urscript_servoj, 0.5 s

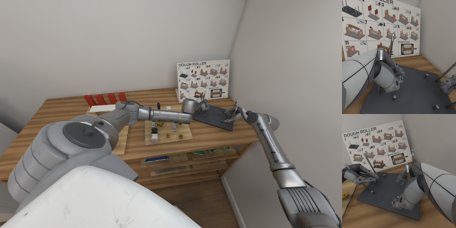R joints 47 9 -32 61 58 -45 28, 767 76 84, -18 69 -71, 97 25 0, 50, tips 13 18 134, 25 84 135, 6 84 136, -11 84 132. L joints 38 43 -61 82 0 -37 133, 782 213 68, 43 -57 -70, -80 -61 0, 0, tips 18 -45 127, 26 -52 135, 6 -46 132, -11 -51 131. Torso joints 852. Base. Head 36 47. Camera 122 49 690, 55 40 -73, 59 -81 0
servoj([0.8231, 0.1506, -0.5505, 1.0697, 1.0085, -0.7874, 0.4865]) # right
rq_move(133) # right
set_thumb([0.013, 0.018, 0.134]) # right
set_index([0.025, 0.084, 0.135]) # right
set_middle([0.006, 0.084, 0.136]) # right
set_ring([-0.011, 0.084, 0.132]) # right
servoj([0.6678, 0.7432, -1.0621, 1.4235, 0.0069, -0.6470, 2.3290]) # left
rq_move(255) # left
set_thumb([0.018, -0.045, 0.127]) # left
set_index([0.026, -0.052, 0.135]) # left
set_middle([0.006, -0.046, 0.132]) # left
set_ring([-0.011, -0.051, 0.131]) # left
set_torso([0.852])
set_base([0.000, 0.000, 0.0000])
set_head([0.6300, 0.8191])

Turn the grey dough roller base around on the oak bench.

servoj([0.7974, 0.1441, -0.5580, 1.1140, 0.9661, -0.7918, 0.5266]) # right
servoj([0.6719, 0.7441, -1.0667, 1.4247, 0.0135, -0.6524, 2.3252]) # left
set_thumb([0.023, -0.065, 0.118]) # left
set_index([0.021, -0.038, 0.128]) # left
set_middle([0.005, -0.043, 0.130]) # left
set_ring([-0.011, -0.052, 0.132]) # left
set_base([0.000, 0.000, 0.0002])
set_head([0.6281, 0.8191])
